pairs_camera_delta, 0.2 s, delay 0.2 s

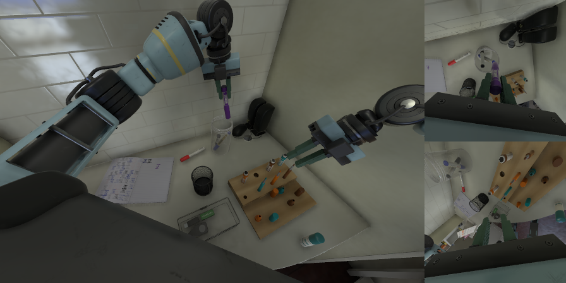R 232 48 391, -58 53 62, 74 67 11, 25. L 45 -166 501, 19 63 76, 98 -7 -19, 19. Base. Head 19 48. Camera 570, 0 -67 -74

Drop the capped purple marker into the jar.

R: position x=+2 y=+10 z=+28 rotation rx=+8.4 ry=+0.4 rz=-15.7 | L: position x=-4 y=-14 z=+18 rotation rx=+3.4 ry=-5.8 rz=+4.6 grip=-19 | base forward=+0 left=+0 turn_left=+0.0 | head pan=-0.2 tilt=-0.1
